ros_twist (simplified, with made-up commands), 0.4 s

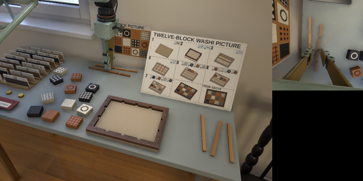R 1088 89 57, 0 0 -100, -100 4 0, 29. Camera 193 -326 614, 77 22 -60, 30 -96 3

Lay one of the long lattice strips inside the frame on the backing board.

twist: {linear: {x: -0.008, y: 0.008, z: -0.052}, angular: {x: 0.00, y: 0.00, z: 0.03}}
gripper: {position: 0.029}
